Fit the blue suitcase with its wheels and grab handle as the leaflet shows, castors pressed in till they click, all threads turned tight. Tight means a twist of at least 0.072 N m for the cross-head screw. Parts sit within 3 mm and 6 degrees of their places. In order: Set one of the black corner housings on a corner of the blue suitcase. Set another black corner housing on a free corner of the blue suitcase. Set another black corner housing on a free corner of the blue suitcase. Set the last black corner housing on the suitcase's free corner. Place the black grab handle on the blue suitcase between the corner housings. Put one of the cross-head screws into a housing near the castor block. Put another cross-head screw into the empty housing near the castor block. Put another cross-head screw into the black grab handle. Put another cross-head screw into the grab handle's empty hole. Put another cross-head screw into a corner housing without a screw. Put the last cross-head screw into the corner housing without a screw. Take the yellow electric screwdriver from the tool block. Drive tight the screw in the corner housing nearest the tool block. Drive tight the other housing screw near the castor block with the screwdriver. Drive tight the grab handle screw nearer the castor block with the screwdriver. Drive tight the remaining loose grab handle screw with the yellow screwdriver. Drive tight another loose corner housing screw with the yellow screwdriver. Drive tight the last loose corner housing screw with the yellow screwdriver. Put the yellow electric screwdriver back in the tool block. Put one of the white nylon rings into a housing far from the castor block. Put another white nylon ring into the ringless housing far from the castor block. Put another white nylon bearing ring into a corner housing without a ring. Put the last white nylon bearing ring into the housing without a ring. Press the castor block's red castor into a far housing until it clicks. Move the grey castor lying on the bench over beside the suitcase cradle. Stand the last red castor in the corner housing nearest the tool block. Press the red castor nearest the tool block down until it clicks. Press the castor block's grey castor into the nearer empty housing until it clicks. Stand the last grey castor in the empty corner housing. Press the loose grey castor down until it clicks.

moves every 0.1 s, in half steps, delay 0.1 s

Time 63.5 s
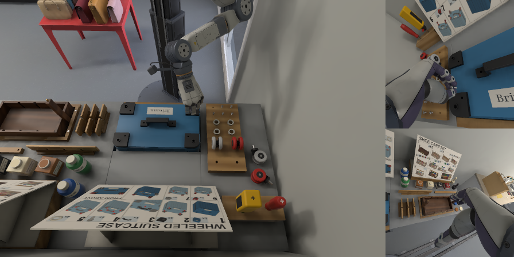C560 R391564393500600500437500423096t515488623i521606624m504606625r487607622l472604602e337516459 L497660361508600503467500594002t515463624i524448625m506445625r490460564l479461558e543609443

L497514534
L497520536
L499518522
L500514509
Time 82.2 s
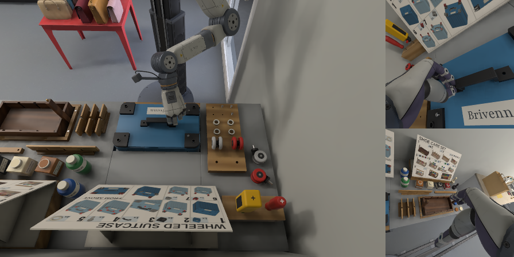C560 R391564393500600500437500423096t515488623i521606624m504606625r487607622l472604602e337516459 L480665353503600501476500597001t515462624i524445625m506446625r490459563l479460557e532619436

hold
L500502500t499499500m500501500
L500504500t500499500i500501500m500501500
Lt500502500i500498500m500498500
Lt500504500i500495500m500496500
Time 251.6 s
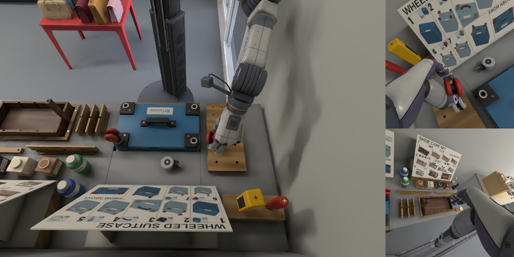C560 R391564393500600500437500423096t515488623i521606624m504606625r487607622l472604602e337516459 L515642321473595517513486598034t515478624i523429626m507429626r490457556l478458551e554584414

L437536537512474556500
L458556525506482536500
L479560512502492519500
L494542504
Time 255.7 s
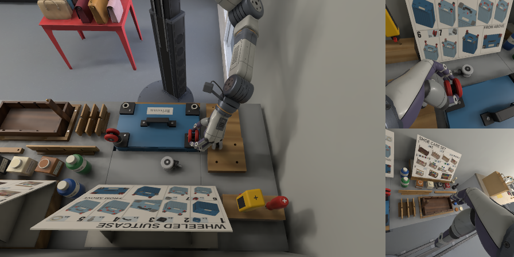C560 R391564393500600500437500423096t515488623i521606624m504606625r487607622l472604602e337516459 L502655328439578512499485599034t515479624i523429625m506429625r490457556l478458551e548602426

L500512500
L500510500
hold
L501508503500498500500
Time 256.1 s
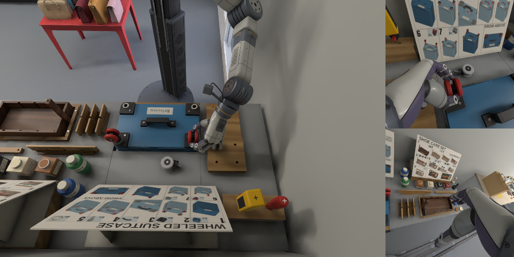C560 R391564393500600500437500423096t515488623i521606624m504606625r487607622l472604602e337516459 L502656328439578511499485599034t516479624i524429625m506430625r490457556l478458551e547602426

hold
hold
hold
L501498503
L501490503
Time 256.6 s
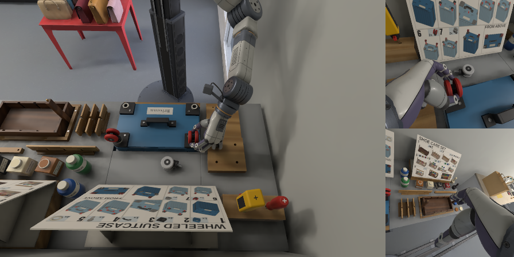C560 R391564393500600500437500423096t515488623i521606624m504606625r487607622l472604602e337516459 L502656328438578511498485599034t516479624i524429625m506430625r490457556l478458551e547603426

L499484502
L500480500
L502490501
L502504501
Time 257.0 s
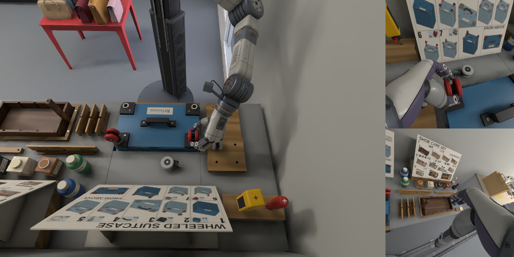C560 R391564393500600500437500423096t515488623i521606624m504606625r487607622l472604602e337516459 L502654328439578511498485599034t515479624i524429625m506429625r490457556l478458551e548602427

hold
L500504500
hold
hold
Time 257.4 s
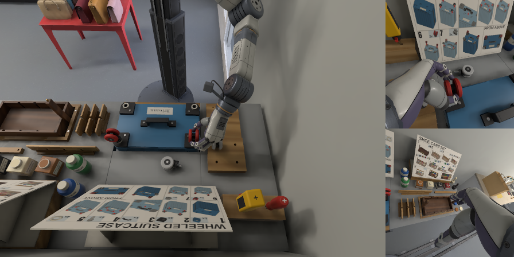C560 R391564393500600500437500423096t515488623i521606624m504606625r487607622l472604602e337516459 L502654328439578511498485599034t515479624i524429625m506429625r490457556l478458551e548602427

hold
L497502497500502500500
L496504494
L495508496
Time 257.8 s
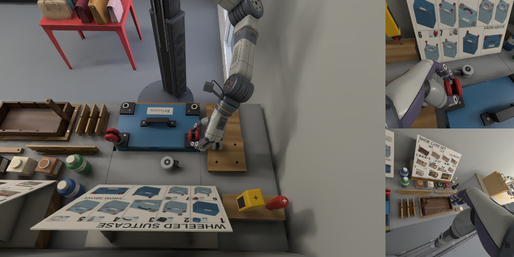C560 R391564393500600500437500423096t515488623i521606624m504606625r487607622l472604602e337516459 L502655328439578511499485599034t515479624i524429625m506429625r490457556l478458551e547602427

L498510499
L500512500
L500510500
hold
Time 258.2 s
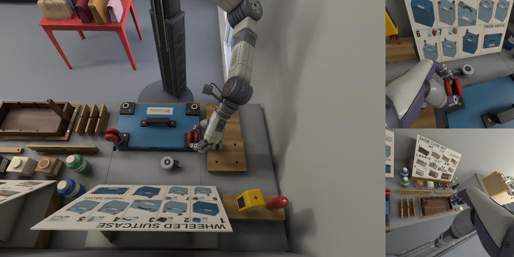C560 R391564393500600500437500423096t515488623i521606624m504606625r487607622l472604602e337516459 L501656327439578511499485599034t515479624i524429625m506430625r490457556l478458551e547603426

hold
hold
L501500503
L502490505
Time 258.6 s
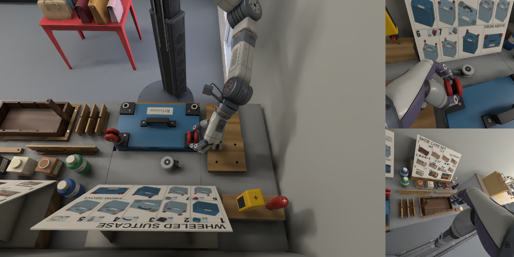C560 R391564393500600500437500423096t515488623i521606624m504606625r487607622l472604602e337516459 L501656327439578511499485599034t516479624i524429625m506430625r490457556l478458551e546603426

L502484505
L503480503
L502490501
L500504500
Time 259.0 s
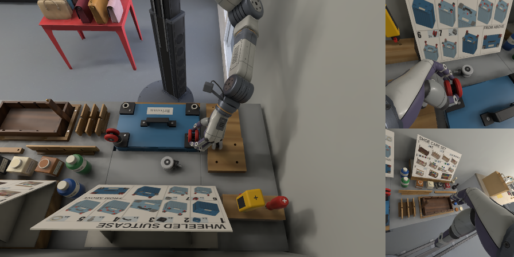C560 R391564393500600500437500423096t515488623i521606624m504606625r487607622l472604602e337516459 L502654328439578512499485599034t515479624i524429625m506429625r490457556l478458551e548602427

L500508500
L500504500
hold
hold
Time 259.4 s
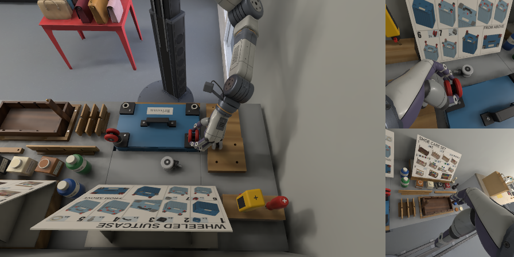C560 R391564393500600500437500423096t515488623i521606624m504606625r487607622l472604602e337516459 L502655328439578512499485599034t515479624i524429625m506429625r490457556l478458551e547602427

L500500500
L500502500
L500508500503500499500e503494497
L500512500
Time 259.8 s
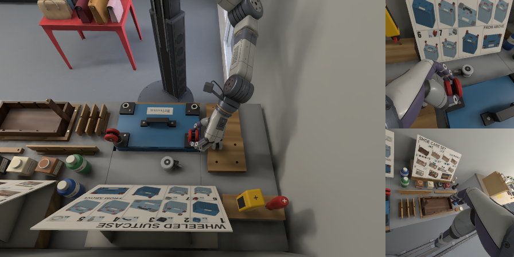C560 R391564393500600500437500423096t515488623i521606624m504606625r487607622l472604602e337516459 L502655328439578512499485599034t515479624i524429625m506429625r490457556l478458551e547602427

L503512499
L500508500
L500504500
L500502500
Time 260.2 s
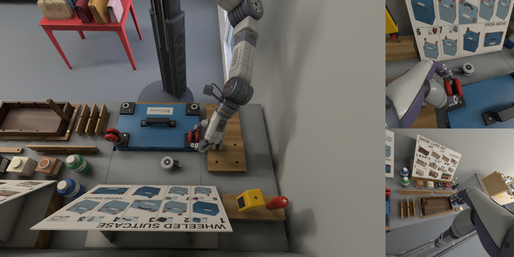C560 R391564393500600500437500423096t515488623i521606624m504606625r487607622l472604602e337516459 L502657328439578512499484599034t515479624i524429625m506429625r490457556l478458551e547602426

hold
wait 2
L500506500
L500514500
hold
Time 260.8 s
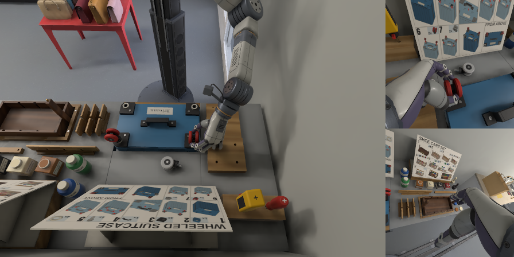C560 R391564393500600500437500423096t515488623i521606624m504606625r487607622l472604602e337516459 L502658328439578512499484599034t515479624i524429625m506429625r490457556l478458551e547602426

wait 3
Lt502486498i500507499m499509497
Lt501495499i500502499m500503499
Lt500501500i500499500m500499500
Lt500503500i500497500m500497500
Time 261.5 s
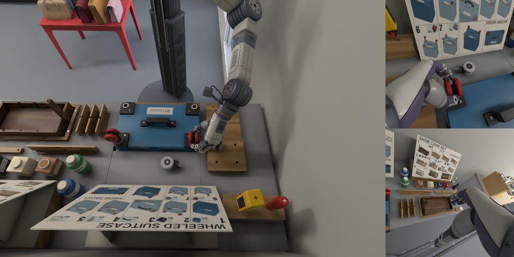C560 R391564393500600500437500423096t515488623i521606624m504606625r487607622l472604602e337516459 L502659328439578512499484599035t515479624i524429625m506429626r490457556l478458551e546603426

Lt500505500i500495500m500495500
Lt500513500i500486500m500485499r500502503l501502502
Lt500512500i500488500m500488500r500501503l500501503
Lt500507500i500492500r500502507l501502506
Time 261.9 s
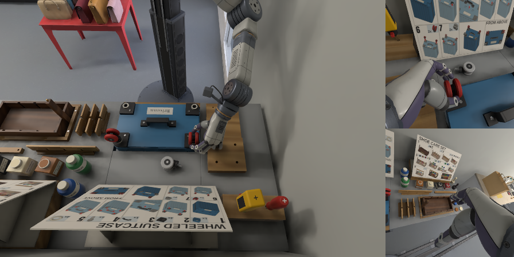C560 R391564393500600500437500423096t515488623i521606624m504606625r487607622l472604602e337516459 L502659328439578512499484599047t515485624i524423625m506423626r490457556l478459551e546603426

L500502500m500499500r500501504l500501505
Ll500501502
Lr500500502l500500502
hold
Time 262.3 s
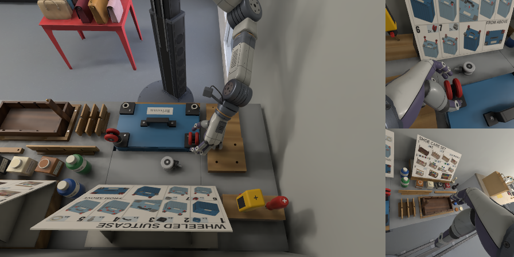C560 R391564393500600500437500423096t515488623i521606624m504606625r487607622l472604602e337516459 L502659328439578512499484599062t515492624i524415625m506415625r490459563l478461557e546603426

Lr500500502
Lr500500502l501500501
hold
Ll500500501
L500488500t501495500i500502500m500502500r500501501
L500468500t501483499i499508500m500508499r500500499l500500499
L500450500497508497500t501492500i500503500m500503500r500501500l501500500
